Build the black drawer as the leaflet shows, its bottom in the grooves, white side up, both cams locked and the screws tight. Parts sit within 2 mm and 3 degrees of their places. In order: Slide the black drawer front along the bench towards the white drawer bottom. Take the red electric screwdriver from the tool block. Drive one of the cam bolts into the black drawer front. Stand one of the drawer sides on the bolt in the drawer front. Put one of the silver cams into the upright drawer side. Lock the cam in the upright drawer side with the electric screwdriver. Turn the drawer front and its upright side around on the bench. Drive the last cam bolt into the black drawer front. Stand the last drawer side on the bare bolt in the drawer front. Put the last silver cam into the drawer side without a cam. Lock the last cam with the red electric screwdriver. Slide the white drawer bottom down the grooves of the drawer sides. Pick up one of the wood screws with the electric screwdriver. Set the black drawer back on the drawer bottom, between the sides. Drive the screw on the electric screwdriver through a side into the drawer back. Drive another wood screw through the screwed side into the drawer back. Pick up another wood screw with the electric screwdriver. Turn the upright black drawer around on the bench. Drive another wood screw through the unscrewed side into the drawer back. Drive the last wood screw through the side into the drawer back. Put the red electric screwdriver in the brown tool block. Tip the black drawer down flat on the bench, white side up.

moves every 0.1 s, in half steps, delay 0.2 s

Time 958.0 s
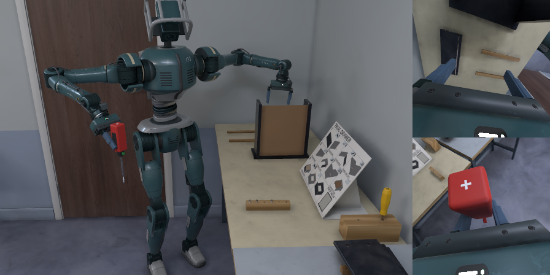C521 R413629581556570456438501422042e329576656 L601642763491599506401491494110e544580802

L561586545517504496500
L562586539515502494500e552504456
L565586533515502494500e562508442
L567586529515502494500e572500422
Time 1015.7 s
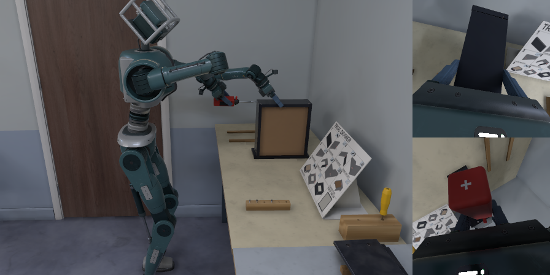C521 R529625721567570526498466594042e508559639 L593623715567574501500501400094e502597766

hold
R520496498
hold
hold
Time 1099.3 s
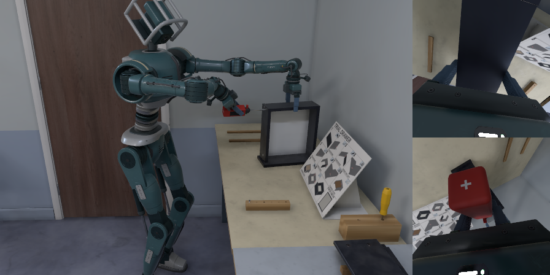C521 R539626683564569534485467593042e488576591 L604625701503600501517500401094e538582737

hold
R520498501
R521498502
hold
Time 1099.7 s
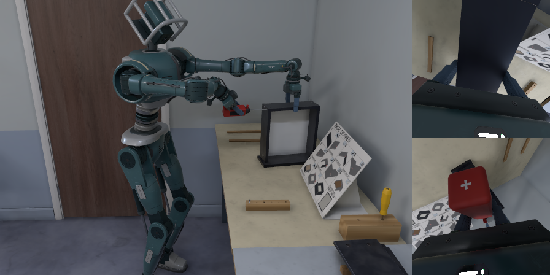C521 R539626683564569535485467593042e488576591 L605625701503600501517500401094e538582738

hold
hold
R521498502
hold
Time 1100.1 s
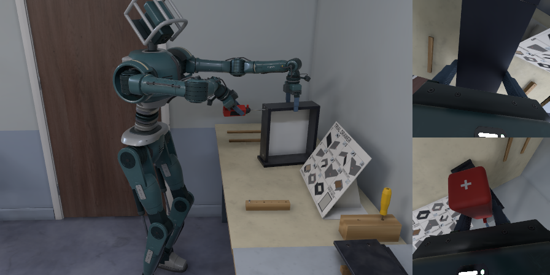C521 R540626683564569534485467593042e488576591 L605625701504600501517500402094e538582738

hold
R521498502
R523498501
R524498503 L489502491
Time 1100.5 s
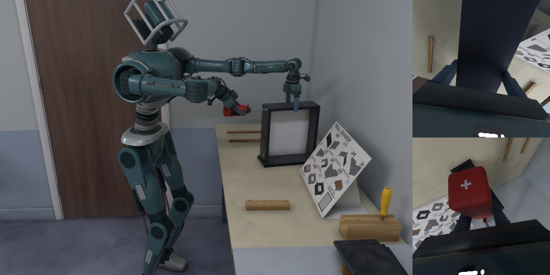C521 R540626683564569534485467593042e488576592 L605625701504600501517500402094e538582738

R526498502
R527498503
R527498503
R528498502
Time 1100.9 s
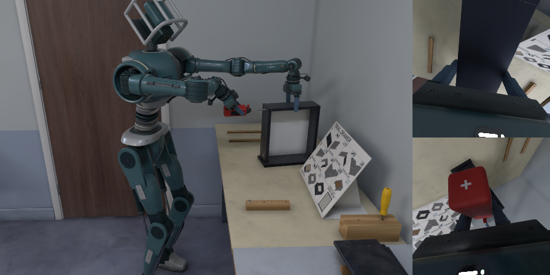C521 R540626683564569534485467593042e488576592 L605625701504600501517500402094e538582738

R528498502
R530498504
hold
hold
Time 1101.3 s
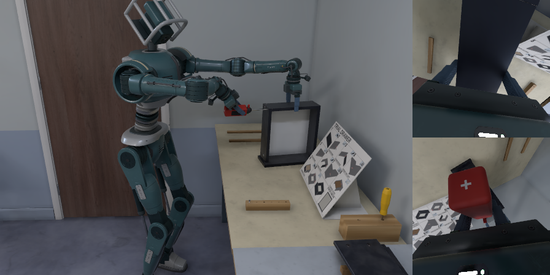C521 R541626683564569534485468594042e488575592 L605625701504600501518500402094e538582738

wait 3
R528500502
R531500502
hold
R531498502
R531498502
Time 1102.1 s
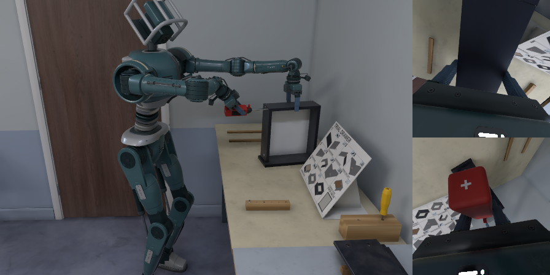C521 R541626683564569534485468594042e488575593 L606625701505600501518500402094e538582738

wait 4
R520500501
R509500499
R499498498
R490498497
R485498496
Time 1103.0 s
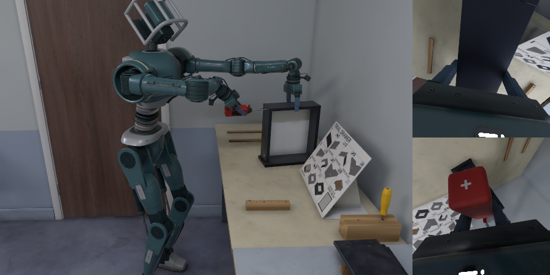C521 R541626683564568534485467593042e488576592 L605625701505600501518500402094e538582738

R477498495
R454498493
R439500487501502502500
R450504471508510504500
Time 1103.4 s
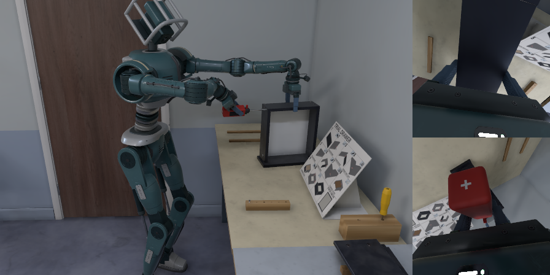C521 R537626682565567536485466593042e486577589 L604625700504600501516500401094e538582738

R471506459516518508500
R491506453522524511500
R501508453524526513500
R507508454525526512500
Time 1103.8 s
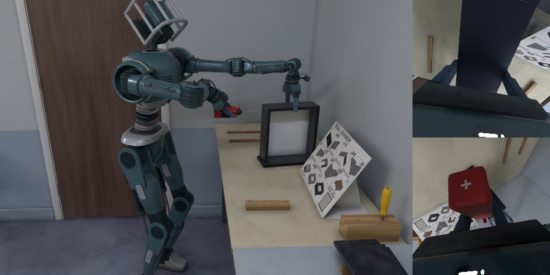C521 R528627675565567535495458590042e481581581 L604625700504600501516500401094e538582738

R508508453525526512500
R507508451525526512500
R505506452522526511500
R507508454522526511500
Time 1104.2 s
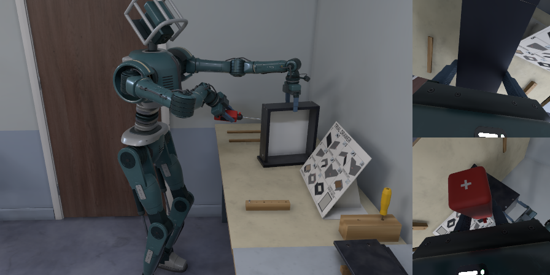C521 R529629665566567535516442580042e472587573 L604625700504600501516500401094e538582738

R508508453525526512500e460512472
R508508453525526512500
R505506452525526512500
R505508452525526512500
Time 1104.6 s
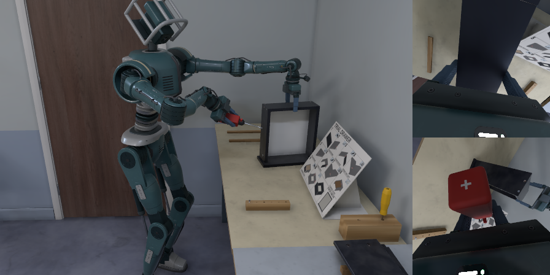C521 R530631655567566534536432564042e464590567 L604625700504600501516500401094e538582738

R505508452524524513500
R507508451524526513500
R508506453524526510500
R507506454524526510500
